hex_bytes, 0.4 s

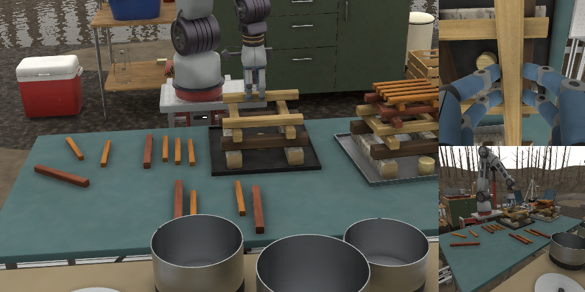R 74 668 1696, 0 100 0, -4 1 100, 21, tips 18 -18 146, 18 18 146, -18 18 146, -18 -18 146. Base. Camera 820, -2 44 90, 100 4 0

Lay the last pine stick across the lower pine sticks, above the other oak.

82884982D800800800F41800800800800800800800800800800800800800800800
